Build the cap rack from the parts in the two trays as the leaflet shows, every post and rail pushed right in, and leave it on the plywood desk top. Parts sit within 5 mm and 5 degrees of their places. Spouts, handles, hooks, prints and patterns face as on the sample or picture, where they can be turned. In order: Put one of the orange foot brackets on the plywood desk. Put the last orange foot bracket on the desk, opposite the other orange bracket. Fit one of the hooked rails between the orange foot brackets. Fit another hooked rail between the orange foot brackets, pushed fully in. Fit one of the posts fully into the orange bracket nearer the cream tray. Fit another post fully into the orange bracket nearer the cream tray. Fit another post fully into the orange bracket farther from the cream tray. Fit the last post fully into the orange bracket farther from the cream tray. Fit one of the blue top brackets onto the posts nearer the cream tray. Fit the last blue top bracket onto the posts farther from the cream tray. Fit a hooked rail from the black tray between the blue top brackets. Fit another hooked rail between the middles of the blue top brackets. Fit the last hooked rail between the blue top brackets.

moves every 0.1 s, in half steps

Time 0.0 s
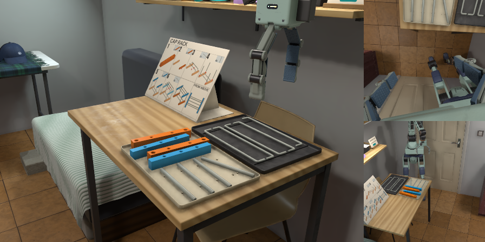C522 R548549404501600500562500578138e626442389

hold
B502501502
B505505507
B511511515
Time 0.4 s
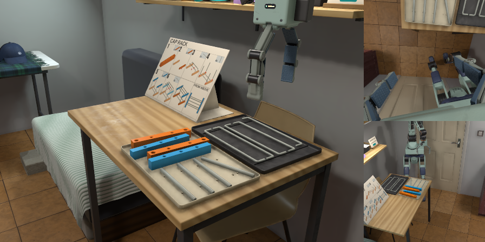C522 R546549403500600500561500579138e625442389

B517516523
B522521530
B525526536
B529530541
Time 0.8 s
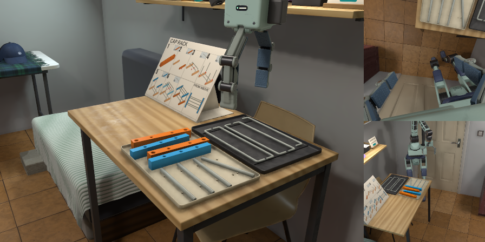C522 R530549390500600500553500585138e612442385

B533533546
B535535550
B537538553
B538539554
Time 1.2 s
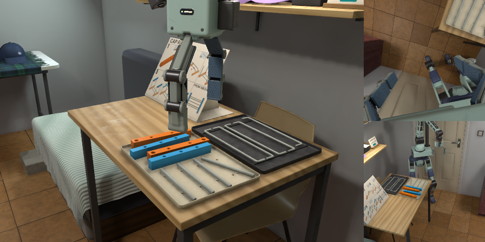C522 R507549368501600500540500592138e590442375

B538539553
B538539554
B536538552
B533534548
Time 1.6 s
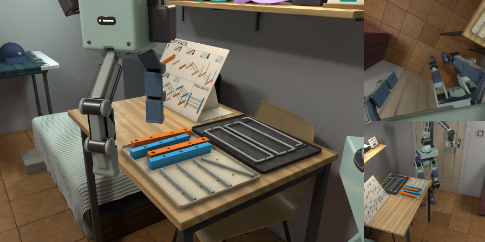C522 R487549342501600500525500597138e568442361

B531531544
B528528540
B525524534
B520520528
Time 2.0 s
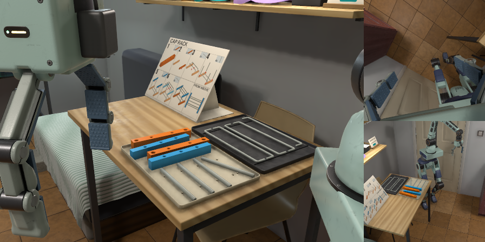C522 R476549321501600500513500599138e553442349

B514514520
B509508512
hold
B503503497
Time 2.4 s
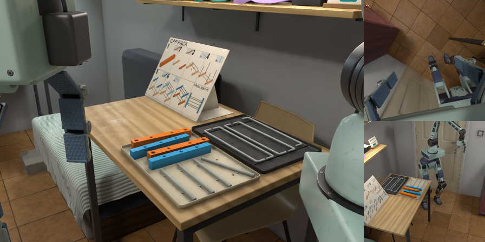C522 R473549315501600500510500599138e548442344

B507506488
B513511480
B519516472
B525520465
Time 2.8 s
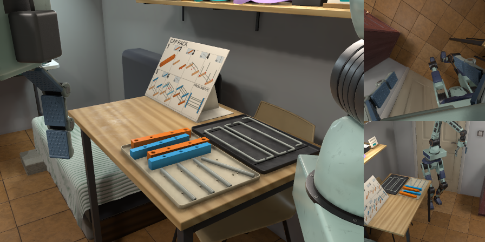C522 R465549318500600500517500599138e543442342

B529523459
B533526453
B537529447
B541531442
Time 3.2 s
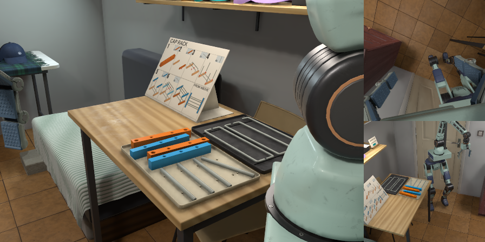C522 R445549325500600500532500595138e527442338

B543532439
B545534436
B545534435
B547535433
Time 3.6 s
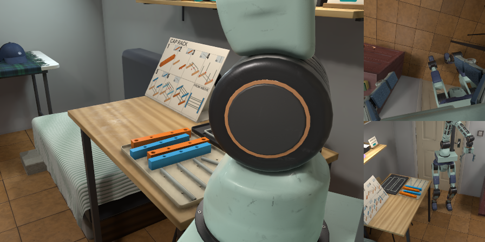C522 R423549339500600500549500587138e505442335

B547535433
B545534436
B543532439
B541531442
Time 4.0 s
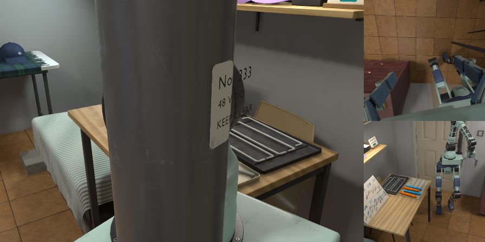C522 R402549357501600500565500576138e483442338

B538529446
B534527450
B529523457
B524519464
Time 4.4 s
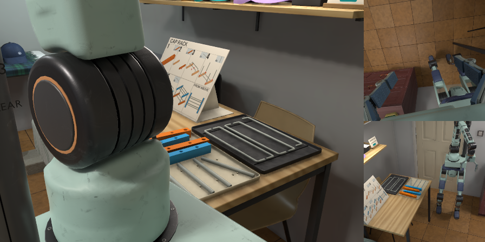C522 R390549372501600499575500566138e466442342

B520516471
B515512478
B509508486
B504503494
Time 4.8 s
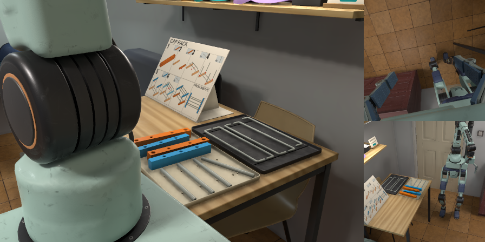C522 R386549379501600499579500561138e459442345

B502502496
B505503492
B509506485
B514508478
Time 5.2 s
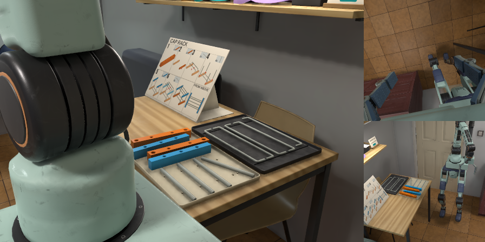C522 R385549383500600500581500559138e457442347

B518511470
B522514464
B525516459
B528517453
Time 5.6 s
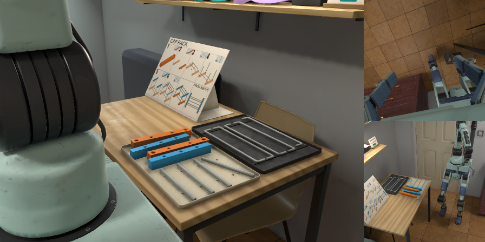C522 R381549398500600500587500549138e449442353

B531518447
B535520442
B538522437
B540523434
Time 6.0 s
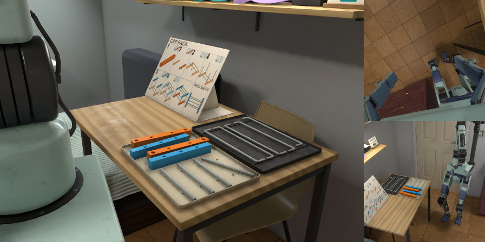C522 R379549421500600500594500533138e438442365

B543525429
B545525426
B548526422
B549527420
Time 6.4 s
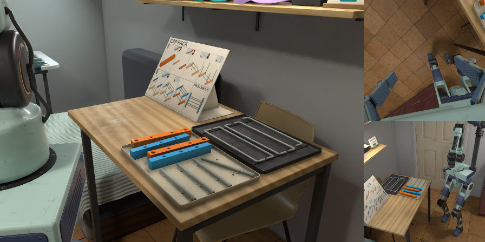C522 R383549452500600499599500511138e428442382

B550528419
B550528418
B551529415
B551528415
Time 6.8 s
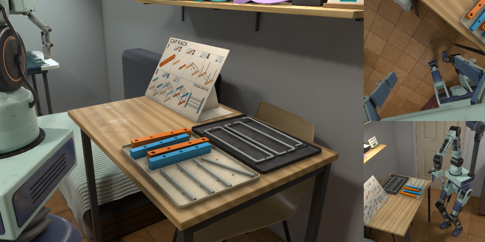C522 R394549483500600499599500485138e420442405

B552528416
B552529415
B551529417
B551528417
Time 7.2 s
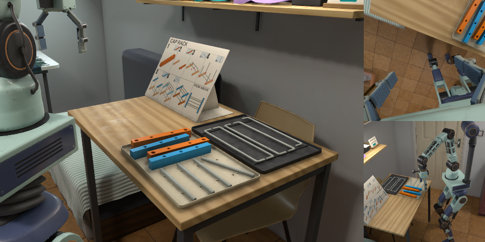C522 R413549511500600499592500461138e419442428

B550527419
B547526423
B544525427
B543524430
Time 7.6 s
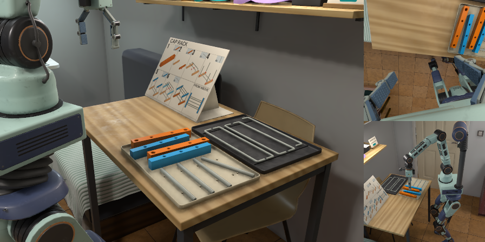C522 R436549531500600500581500441138e423442450

B540523434
B537522438
B534520443
B532519447
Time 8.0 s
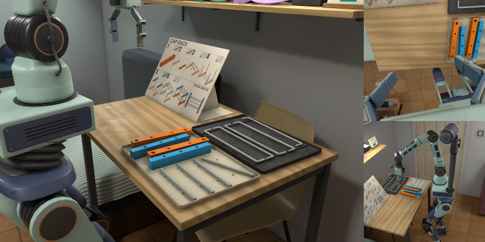C522 R458549543500600500569500427138e430442466

B528517453
B524515459
B520512466
B517510471
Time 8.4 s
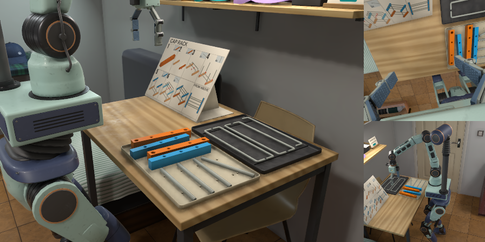C522 R472549548499600500560500420138e436442476

B513508478
B510506484
B505504491
hold
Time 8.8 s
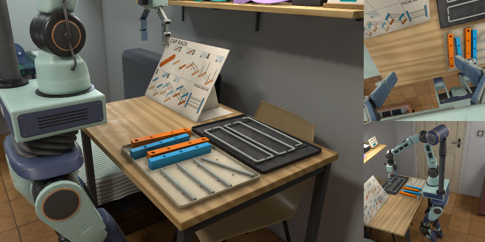C522 R478549550499600499556500417138e439442480

hold
hold
hold
R503524485498502503460
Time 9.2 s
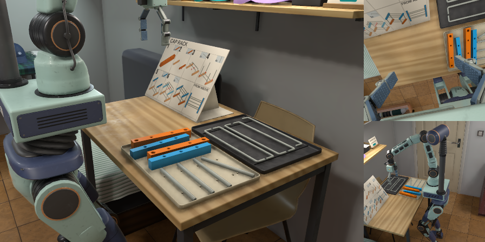C522 R477549550499600500556500417138e439442480

R506550467497502505460
R510570454497502508460
R513580446496504509460
R514590441493506510460
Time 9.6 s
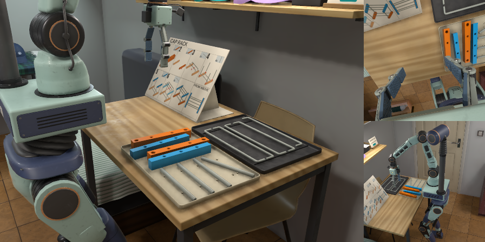C522 R480565539493600496554501416095e444443482

R513592439493504510460
R512590440494504508460
R512588440494504508464
R512590440494504508500
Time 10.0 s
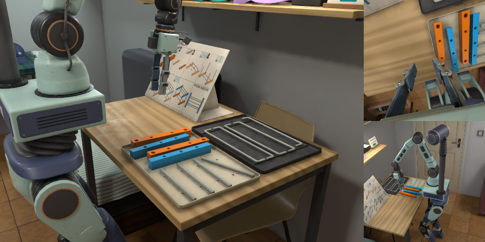C522 R482585526485599492551501414038e455447487

R513590439494504508500
R515588440494504508500
R513586443494504508500
R511572452495504507500
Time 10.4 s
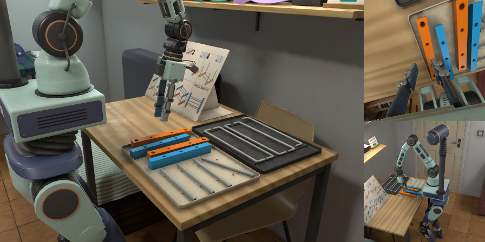C522 R485604514478597489549501413037e471456491

R507556461497502505500
R504532476
hold
R500498500498500499500
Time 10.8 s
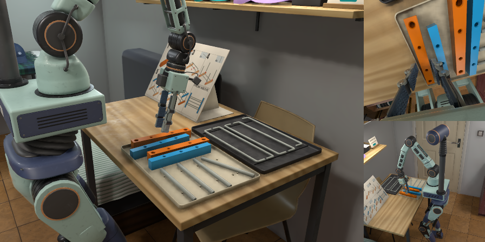C522 R486610509476596488548500412037e477461492

hold
hold
R499512502
R501524503
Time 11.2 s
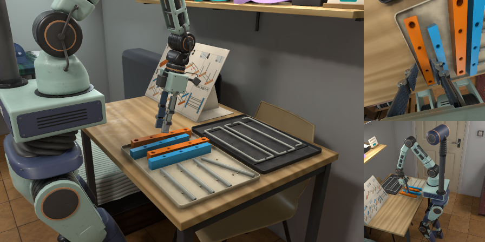C522 R485611509477596487548500412037e477462493

R501530503
R500528500
R500522500
R502514501
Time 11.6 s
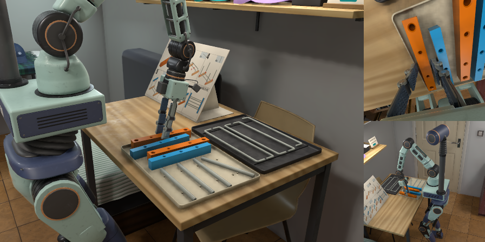C522 R486617510477596487548500412037e481466496

R500508500
hold
hold
hold
R500500500500500500463
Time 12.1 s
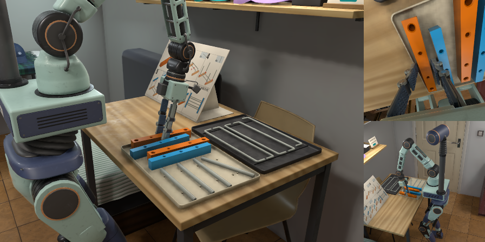C522 R486617510477596487548500412037e481467496

hold
hold
hold
hold
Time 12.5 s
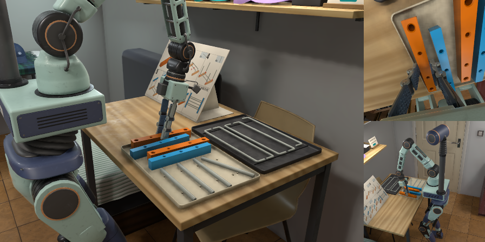C522 R486617510477596487548500412026e481467496

hold
R500486500
R500470500
R499458502
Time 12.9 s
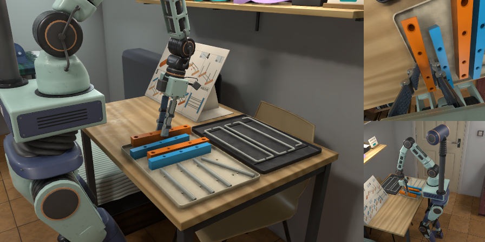C522 R486613510477596487548500412026e480465495

R495454507500502500500
R482464522500506500500
R465480539500510500500
R449500560499516502500
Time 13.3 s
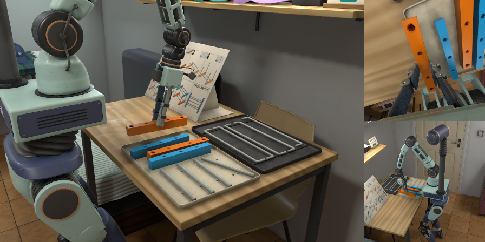C522 R481607516476596488543500410026e473459494

R441514571499518502500
R444518566500518500500
R457514551502514501500
R475508529
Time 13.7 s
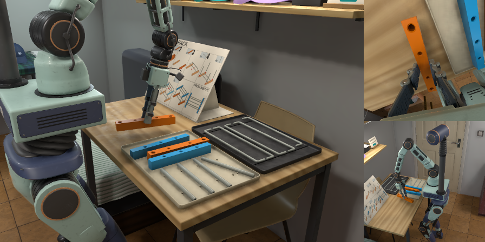C522 R470610528475596490532499405026e470462503

R492502512502502501500
hold
hold
R501516498
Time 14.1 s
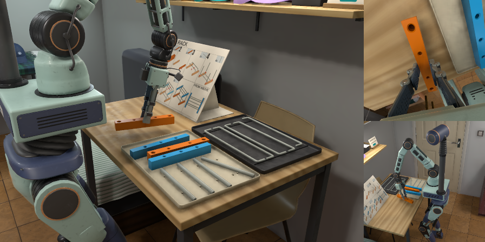C522 R469610529475596491532500405026e470462503

R503532499
R503536499
R501528498
R501520498
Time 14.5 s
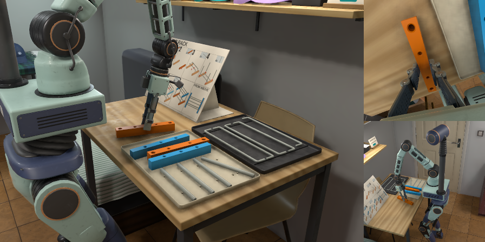C522 R470617529474596491532500405026e474467507

R500514500
hold
R500504500
hold
hold
R500500500
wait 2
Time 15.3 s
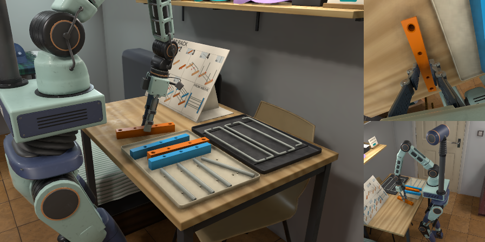C522 R470618529474596491532500405026e475468507

R500500500
R500500500500500500513
hold
hold
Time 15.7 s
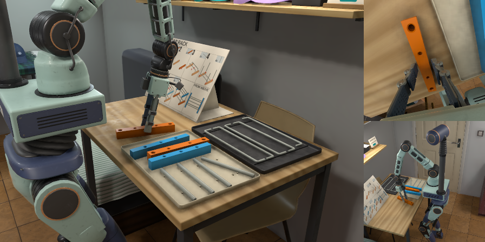C522 R470618529474596491532500405040e475468507

hold
hold
hold
R504482501
R512464501
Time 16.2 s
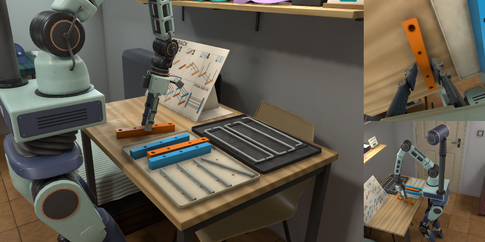C522 R471616529474596491532500405040e474467507

R521456488500498500500
R530460467500496500500
R539476440500492500500
R547488418500488500500
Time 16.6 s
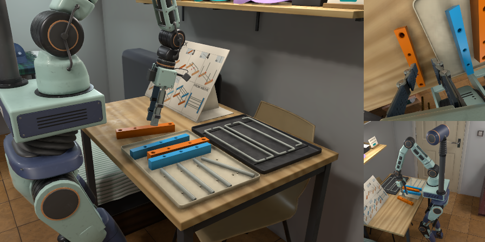C522 R478609520475596490536500407040e473461499

R549498408500486500500
R550500403500486500500
R554500401500486500500
R553498403498486499500
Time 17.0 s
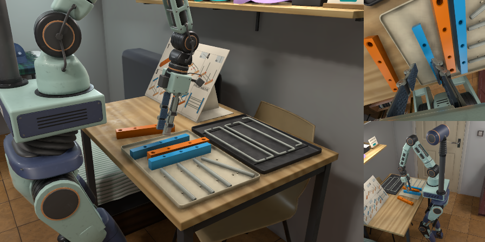C522 R489609499476596489546501411040e477460488

R546498413498488499500
R536500430498490499500
R523500460
hold
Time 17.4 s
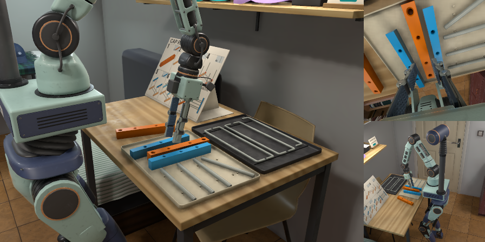C522 R496608487477596487550501414040e480460480

hold
R499500502
R500502500
R499514502
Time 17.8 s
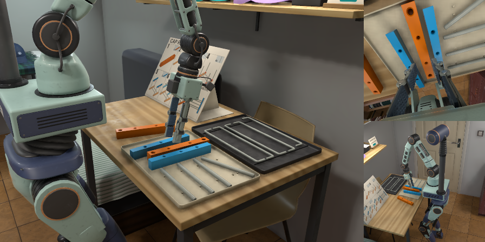C522 R495609487477596487551500414040e480460481

R501526503500498500500
R501532503
R500532500
R500524500
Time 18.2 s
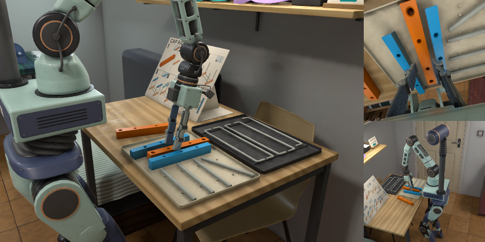C522 R495615487477596487551500414040e485464483

R500514500
R500506500
R500502500
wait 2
R500500500500500500460
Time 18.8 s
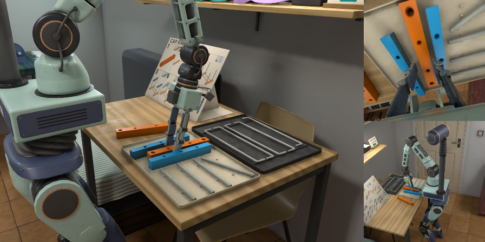C522 R495617487477596487551500414040e486466484

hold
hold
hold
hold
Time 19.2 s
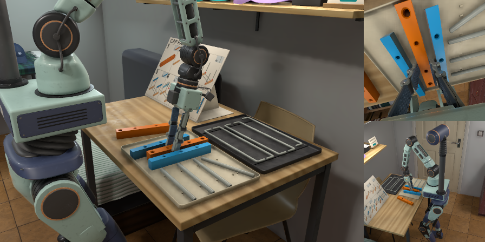C522 R495617487477596487551500414027e486466484

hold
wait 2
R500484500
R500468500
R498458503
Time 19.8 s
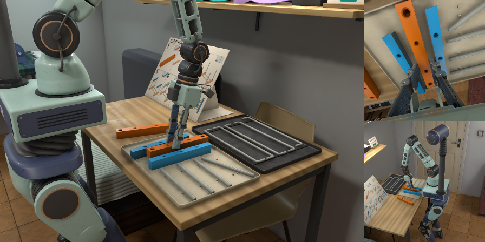C522 R495613487477597487551500414028e483463483

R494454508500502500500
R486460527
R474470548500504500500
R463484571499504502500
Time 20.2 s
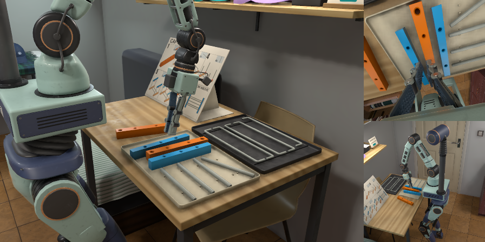C522 R492605493478597487550500413006e476457483

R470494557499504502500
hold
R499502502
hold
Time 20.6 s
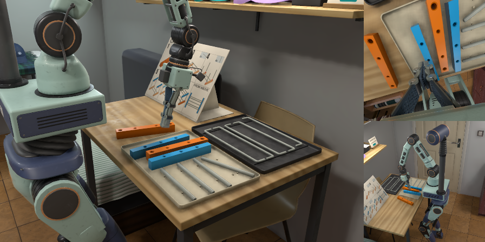C522 R489604500477596487548500412000e474457487

R500500500500500500532
R507504493
R520510482
R532516471500498500500
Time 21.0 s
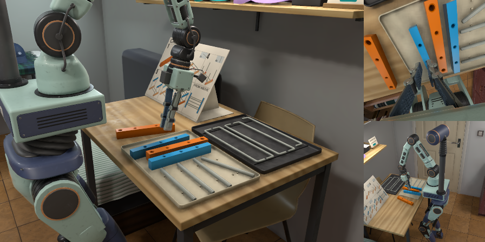C522 R490605498477596487548500412022e476458486

R540518464
R541520462500498500500
R536518469502496501500
R523510482
